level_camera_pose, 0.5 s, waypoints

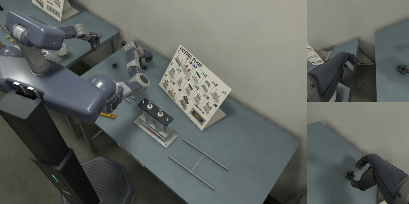R -64 1203 1249, 1 100 0, 68 -1 73, 43, tips 15 18 125, 23 76 126, 6 76 126, -10 40 67, -21 39 59. L -389 1139 1334, 0 100 0, -20 0 -98, 44, tips 15 -17 124, 24 -76 125, 6 -76 125, -10 -40 66, -21 -39 60. Base. Camera 2123, 0 79 61, 100 0 0
R484801562501600500568499573043t500500500i500500500m500500500r500500500l500500500 L403785583500600500480500402044t500500500i500500500m500500500r500500500l500500500 B500500500

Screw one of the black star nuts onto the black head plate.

R484811562500600500568500573043r500499499l499500499
